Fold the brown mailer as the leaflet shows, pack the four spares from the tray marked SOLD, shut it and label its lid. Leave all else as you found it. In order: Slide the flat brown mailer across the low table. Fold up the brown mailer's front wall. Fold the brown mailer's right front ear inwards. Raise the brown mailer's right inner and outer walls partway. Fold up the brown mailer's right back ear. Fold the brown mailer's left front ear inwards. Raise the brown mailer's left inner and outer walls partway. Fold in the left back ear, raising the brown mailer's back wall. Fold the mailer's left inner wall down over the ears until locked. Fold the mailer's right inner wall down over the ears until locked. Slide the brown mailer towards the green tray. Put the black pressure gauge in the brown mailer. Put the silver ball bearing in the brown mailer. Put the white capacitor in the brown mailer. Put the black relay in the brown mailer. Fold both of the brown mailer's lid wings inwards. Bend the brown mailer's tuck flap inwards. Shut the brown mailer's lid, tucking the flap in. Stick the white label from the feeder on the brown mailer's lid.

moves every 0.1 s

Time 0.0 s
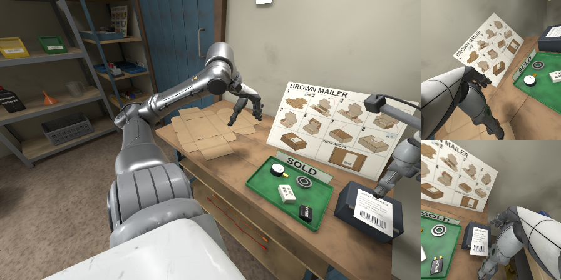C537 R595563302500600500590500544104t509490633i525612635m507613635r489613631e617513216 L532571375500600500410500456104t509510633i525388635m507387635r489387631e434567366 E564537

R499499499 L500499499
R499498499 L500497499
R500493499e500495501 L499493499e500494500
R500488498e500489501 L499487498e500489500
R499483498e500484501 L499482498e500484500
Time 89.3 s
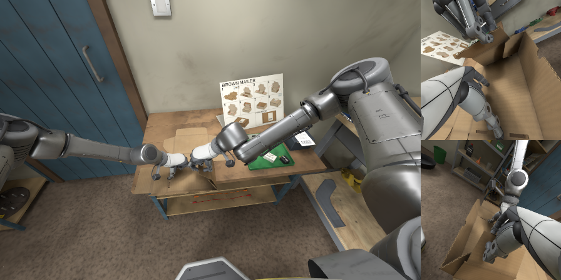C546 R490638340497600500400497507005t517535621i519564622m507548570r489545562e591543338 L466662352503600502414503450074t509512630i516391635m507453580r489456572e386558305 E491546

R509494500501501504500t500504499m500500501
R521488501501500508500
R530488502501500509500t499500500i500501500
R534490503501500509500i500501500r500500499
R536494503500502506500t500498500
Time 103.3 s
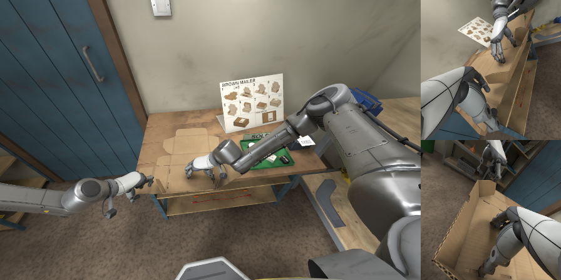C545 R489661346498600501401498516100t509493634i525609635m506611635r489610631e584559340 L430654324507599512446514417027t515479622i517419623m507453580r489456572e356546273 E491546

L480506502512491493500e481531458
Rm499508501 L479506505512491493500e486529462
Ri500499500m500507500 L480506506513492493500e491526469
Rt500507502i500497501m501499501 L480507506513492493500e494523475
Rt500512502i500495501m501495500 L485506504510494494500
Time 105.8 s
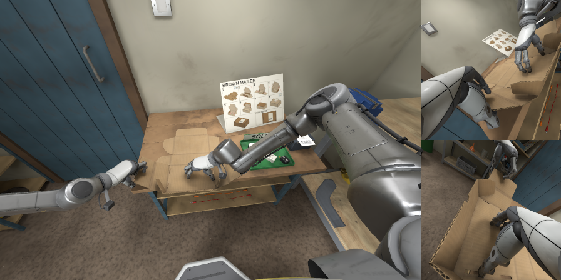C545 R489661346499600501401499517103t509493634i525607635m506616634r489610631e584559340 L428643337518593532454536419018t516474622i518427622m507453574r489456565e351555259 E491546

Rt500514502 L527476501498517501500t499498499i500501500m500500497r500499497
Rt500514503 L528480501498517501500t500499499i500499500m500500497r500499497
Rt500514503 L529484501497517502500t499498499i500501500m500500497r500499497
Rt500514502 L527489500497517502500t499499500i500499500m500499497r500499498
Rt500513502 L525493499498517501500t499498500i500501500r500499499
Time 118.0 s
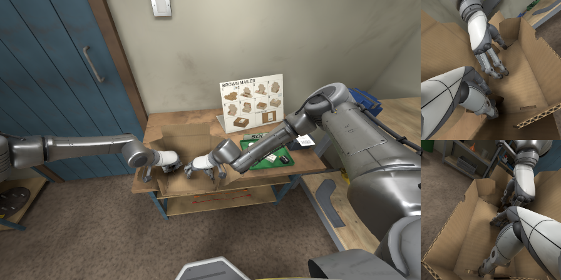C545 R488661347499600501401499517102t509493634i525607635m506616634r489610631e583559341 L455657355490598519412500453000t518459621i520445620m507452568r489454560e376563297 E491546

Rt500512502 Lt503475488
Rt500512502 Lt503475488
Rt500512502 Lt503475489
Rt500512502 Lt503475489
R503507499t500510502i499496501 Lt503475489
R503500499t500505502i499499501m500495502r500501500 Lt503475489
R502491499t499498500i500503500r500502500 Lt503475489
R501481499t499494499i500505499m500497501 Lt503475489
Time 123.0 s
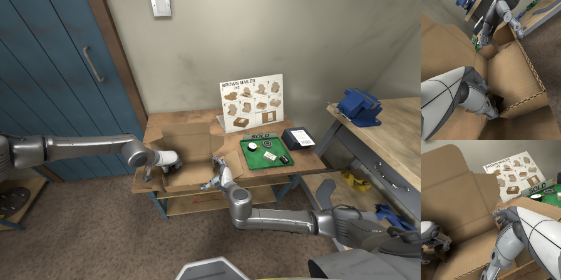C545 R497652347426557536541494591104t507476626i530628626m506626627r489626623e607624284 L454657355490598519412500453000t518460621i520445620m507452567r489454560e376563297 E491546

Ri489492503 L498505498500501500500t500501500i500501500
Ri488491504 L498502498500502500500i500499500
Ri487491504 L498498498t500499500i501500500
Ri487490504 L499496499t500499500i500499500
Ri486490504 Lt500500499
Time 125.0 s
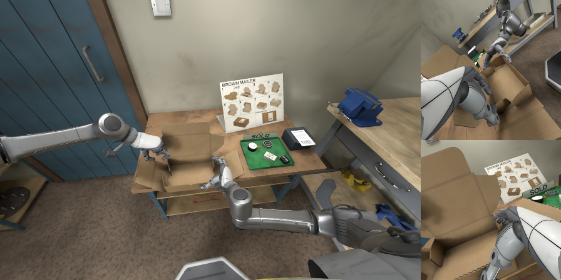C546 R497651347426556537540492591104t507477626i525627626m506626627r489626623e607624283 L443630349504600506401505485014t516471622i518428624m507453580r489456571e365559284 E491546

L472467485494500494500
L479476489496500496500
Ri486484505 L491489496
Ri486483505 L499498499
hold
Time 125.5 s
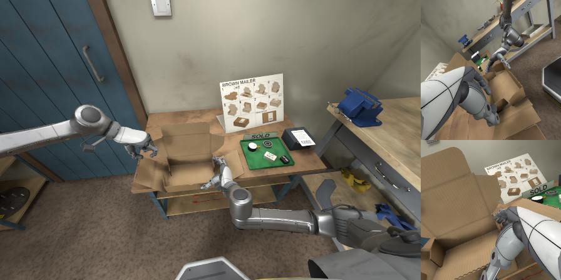C546 R497651347426556537540492591104t507476626i525626626m506626627r489626623e607624283 L437622345509600502402509485014t516471622i518428624m507453580r489456571e359555276 E491546

L500500500499500500500
L500500500t500501501i500498502m500500502
Lt498508507i499488509m499499514
Ri486483505 Lt495522512i502473512m498487536
Lt494531510i504466508m499455550
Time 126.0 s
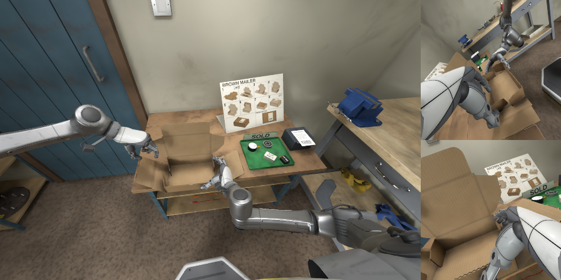C545 R497651347426556537540492591104t507476626i525626626m506626627r489626623e607624283 L436622345509600501402509485030t514479630i517414633m506452597r489456571e359555277 E491546

Ri486482505 Lt495530503i505476502m499440539
Li506490499m502454517
Lt499509498i505496499m502473502
Rt500501500
Lt500500501m501500500
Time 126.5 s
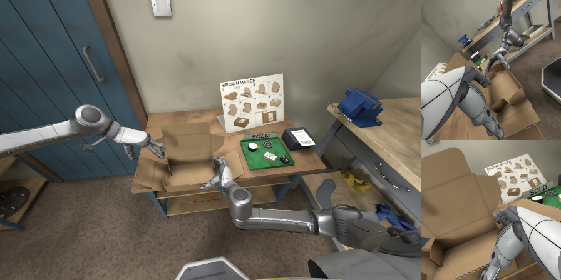C545 R497651347426556537540492591104t507477626i525626627m506626627r489626623e607624283 L436622345509600501402509485104t509510633i526389635m507388635r489456571e359555277 E491546

R500508498 L497501499501499498500t501494501i500501500m500508500
R500507498 L492504498501498495500t502490501i500506500m500511500
R499506498i486482504 L488506498502498493500t502490501i500509500m499511500
R499505498 L487506498502498492500i500508499m500511500
R500504498t500499500 L487505498502497492500i500507499m500511500
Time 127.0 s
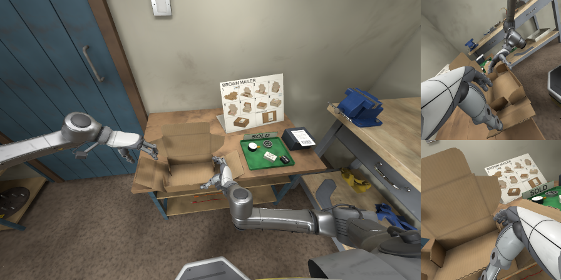C546 R497650347426557537540493591104t507477626i523625627m506626627r489626623e608623283 L432624344520598505404520481080t511498635i526399635m507405635r489456571e357560270 E491546

R500504498i489482504 L488505497502497492500t500498498i500508500m500511500
R500503498t500499500i490483504 L488506497503497492500t501495499i500510500m500511500
R500503497 L488506497503497492500t501491500i500511500m500511500
R499502497i491485504 L488506497502497492500t502490500i500511500m500511500
R499502498 L487506498502497492500t502489500i500511500m500505500
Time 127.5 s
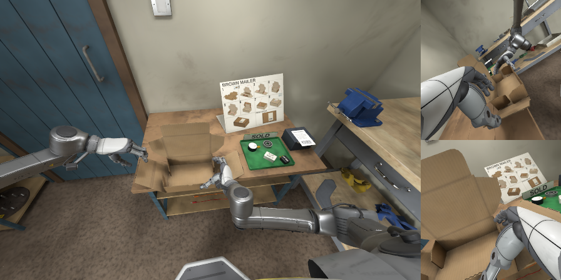C546 R497649346426557536540494591104t507476626i519622628m506626627r489626623e608623284 L425627343534593510409536477054t512488634i526415635m507422635r489456571e354568260 E491546

Ri494488503 L487506498502497492500t502489500i500511500m500504500
R500503498t500501500i495490503 L488506497502497492500t502489500i500505500
Ri496491503 L489506497502497492500t501495500m500501500
L488506498502497493500t500492499i500505499m500506499r500500499
Rt500501500i497492503 L488506498502497493500t500501500i500502500m500501500r500500501
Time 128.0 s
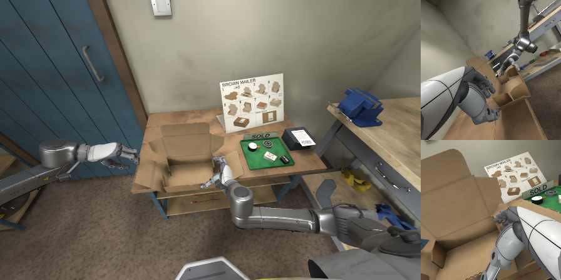C546 R497649346426557535540495591104t507477626i520622628m506626627r489626623e608623284 L418630342547587516417550474033t514475634i526425635m507427635r489456571e353576252 E491546

Ri498493502 L488506497502497492500t500498500
Ri496493502 L489506497502497492500t500492499i500503500m500502499r500500499
Ri497494502 L490507498503497492500t501481496i499509498m500508497r500500497
Ri497495502 L491507498503497492500t500500501i500499500m500498500r500501500
Rt500499500 L492508498502498492500r500500501
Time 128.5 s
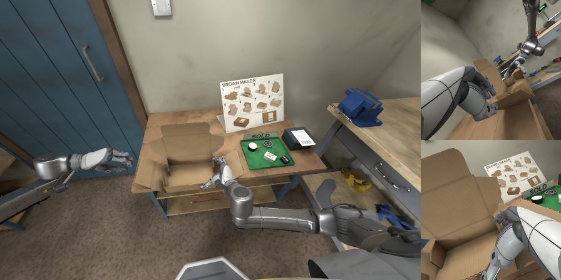C546 R497649346426557535540496591104t507477626i521623628m506626627r489626623e608623284 L413634342559577523428563473023t516467633i525428635m507428634r489457570e355585246 E491546

Ri498495502 L495512499501498495500t498510502m500494502
Ri498496502 L500519499501499498500
Ri499496501 L504522500
Ri499497501 L505524500
Ri499498501 L504517499
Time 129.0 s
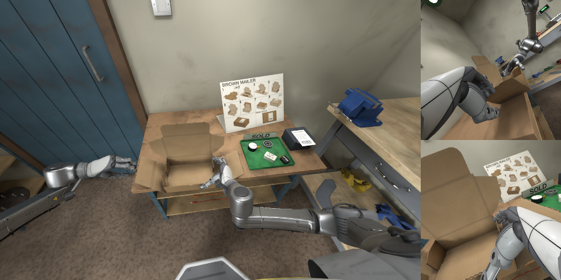C546 R497649346426557535540496592104t507476626i523623628m506626627r489626623e608623284 L413645341562575525430566473033t515474634i526424635m507425635r489457571e359593246 E491546

Ri499498501 L502507499
Ri499498500
Rt500501500i499499500
hold
hold
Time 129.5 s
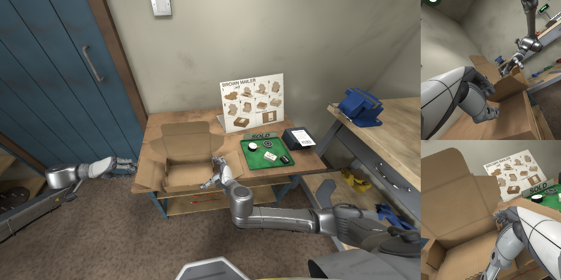C546 R497649346426557534540497592104t507477626i525625627m506626627r489626623e608623284 L413646341561575525430566473033t515474634i526424635m507425635r489457571e359594247 E491546

Ri498499501
L501498499
Ri497498501
hold
L501499500
Rt500499500
L502499500
L506499500
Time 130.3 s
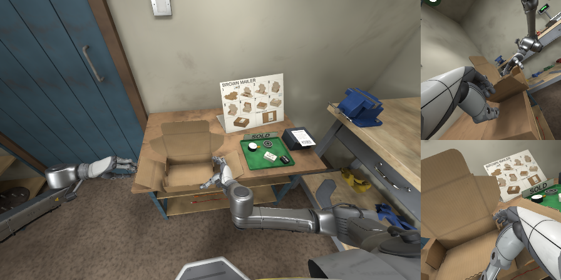C546 R497649346426557534540497592104t507476626i526626627m506626627r489626623e608623284 L413645341561575525430566473033t515474634i526424635m507425635r489457571e359594247 E491546

Ri496498500 L511498501500500501500
L515490502499501505500
L517482502499502509500
Rt500501500i497497501 L519479502499503512500
L520480502499504513500
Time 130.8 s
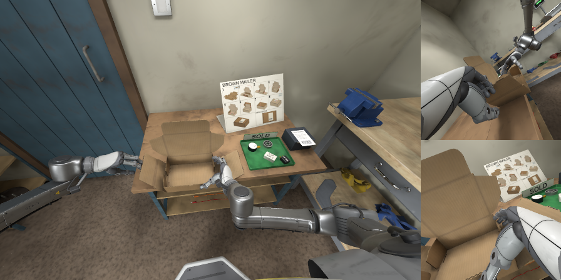C546 R497649346426557534540497592104t507476626i525627626m506626627r489626623e608623284 L420640343553582522422557474033t515474634i526424635m507425635r489456571e356587249 E491546

Ri497496502 L522482503500504514500
L523483503500503514500
L524485502500503514500
L525487502500503514500
L525489502500503513500m500499500
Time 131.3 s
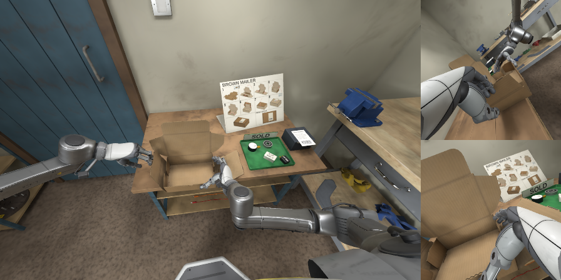C546 R497649346426557534540497592104t507477626i525626626m506626627r489626623e608623284 L432632344530593519408534478033t515474634i526424635m507425635r489456571e355571260 E491546

Ri497496502 L527491502500503511500
L531496503500504507500
L533503504501506501500
Ri497496502 L530513501502505493500
L523521497502503486500
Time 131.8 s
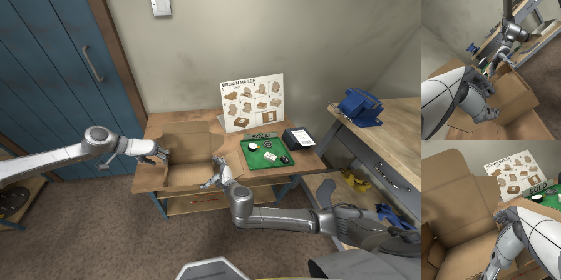C546 R497649346426557535540497592104t507477626i525626627m506626627r489626623e608623283 L447632346525595518405528486034t515474634i526424635m507425635r489456571e359570272 E491546

L513526495503503482500
L505527495504503482500t500498500i500500501m500501500
Ri497496501 L497524495505502483500t500497500
L493519496505501486500t501488498i500505499m500505499r500500498
Rt500499500 L496516497506500497500t502476493i499513496m500511496r500500497
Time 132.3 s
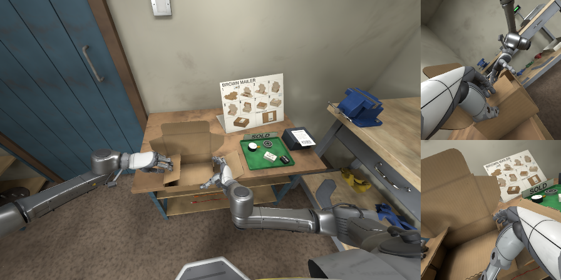C546 R497649346426557535540497592104t507477626i525625627m506626627r489626623e608623284 L451644344554581523418557494029t515470634i525424636m507426635r489456571e366596261 E491546

L501514498508498508500t503469488i498519494m499516494r500500497
L504513498509497513500t501480493i499514497m499509497r500500497
Ri497497501 L505514498508496514500t500489497i499511498m500504500r500500497
L505513498507496513500t499497500i500505499m500502500r500500497
Rt500501500i497497501 L504513498506497511500t498500501i499504499m500501501r500499498
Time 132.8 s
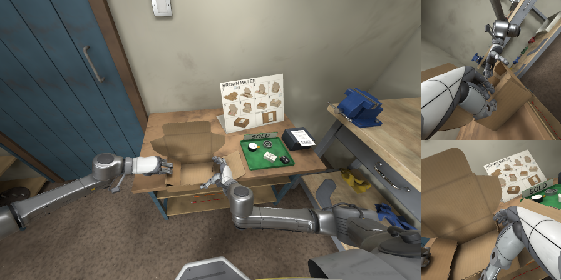C545 R497649347426557535540497592104t507476626i524626627m506626627r489626623e608623284 L451648345536585538409540497011t518458630i525430634m506432633r489456566e363593261 E491546

L503515499505497510500t499499500m500501500
L502515499504496510500t499496499i500505499
L502514499505496510500t500494498i500507499m500503499r500499499
L502514498505496510500t500492498i500508499m500504499
L502515498504496510500t500490497r500499498
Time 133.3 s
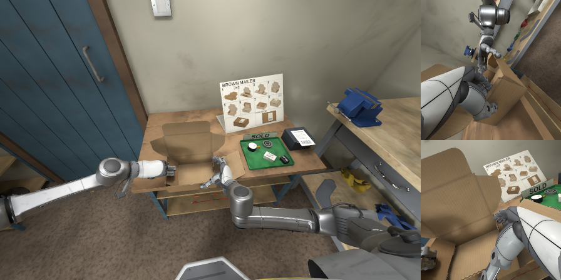C545 R497649347426557535540497592104t507477626i524626626m506626627r489626623e608623284 L452651345519586548403525493017t517462632i525427635m506430634r489455564e361585265 E491546

Ri498497502 L503516498504496510500t500490497i499509498m500505499r500499498
R500502500 L504515498502496510500t500491497i499508498m500504499r500499497
L504515498500495510500t500491498e521439560
R500503500 L502514499500494510500t500488497e530443559
L497512500499495510500t502478494i500511498m500507498
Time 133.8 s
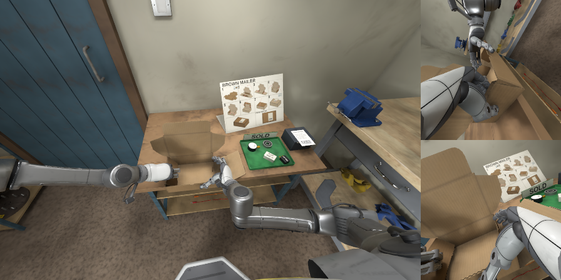C545 R497650347426557535540497591104t507477626i526626627m506626627r489626623e607623284 L453653344501584554402510485023t515469633i524429634m506431633r489454561e367559288 E491546

R499504499 L494510501498497507500t502476492m500508497r500501501
R497504500498502500500 L493510501498498505500t502476492i500511498r500501502
R495503500498505500500i496496501 L493510502498498504500t502476491i499512497m500509497
R494503501498506501500i495496501 L492510503498497504500t502476491i499513497m500510497
R494503501498507501500e485509499 L491509503499497505500t502475491
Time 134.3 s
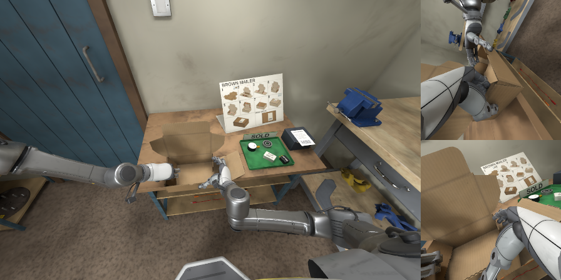C545 R496650347428557539545496589104t507477626i526625627m506626627r489626623e604626283 L452653345493585553402503482021t516466633i524429634m506430633r489455562e372551295 E491546

R494503501498508500500 Lt502474490i499514497m500511496
R494503501498508500500i494496501 Lt503473489
R494503501498506501500 L496509500498498503500t503471488i499514496m500512495r500499499
L497509500498497505500t503470488i499514496
L497509500498497506500t503469487i499515496
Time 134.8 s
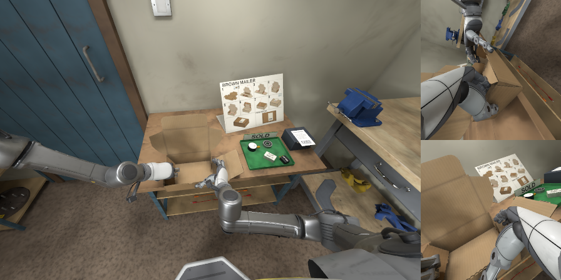C545 R494651347431557545554498584104t507477626i521623627m506626627r489626623e598630282 L451653345488585552402499479020t516467633i524430634m507431633r489454562e376547298 E491546

Ri499500500 L497509499498497506500t503468486m499512495
Lt504467485r500500499e510498509
Ri500501500 Lt504466485i499516496m500513495
Ri501501500 L496509499500501499500t504466484m500513495e492517493
Ri502502500 L496509499501504495500t504466485e476533476
